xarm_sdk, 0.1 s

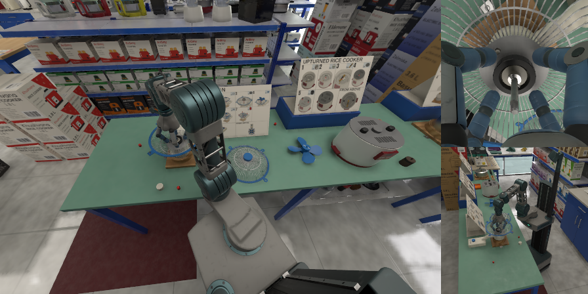R 546 90 1011, 0 0 -100, -22 -98 0, 66, tips 0 -43 157, 43 0 157, 0 43 157, -43 0 158. Base. Head -28 51. Camera 7 128 1550, 56 -30 -78, -47 -88 0
arm.set_servo_cartesian([546.4, 90.3, 1010.8, 179.7, 0.1, -12.8])
arm.set_gripper_position(352)
arm.move_thumb(0.0, -42.7, 157.1)
arm.move_index(42.8, 0.0, 157.3)
arm.move_middle(0.0, 42.7, 157.4)
arm.move_ring(-43.0, 0.0, 157.5)
base.move(0.0, 0.0, 0.0)
head.move(-28.1, 50.9)

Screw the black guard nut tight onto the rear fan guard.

arm.set_servo_cartesian([546.3, 90.4, 1010.7, 179.8, 0.1, 14.7])
arm.set_gripper_position(355)
arm.move_thumb(0.0, -43.4, 157.1)
arm.move_index(43.2, 0.0, 157.3)
arm.move_middle(0.0, 43.4, 157.4)
arm.move_ring(-43.5, 0.0, 157.5)
base.move(0.2, 0.0, 0.0)
head.move(-27.9, 50.9)
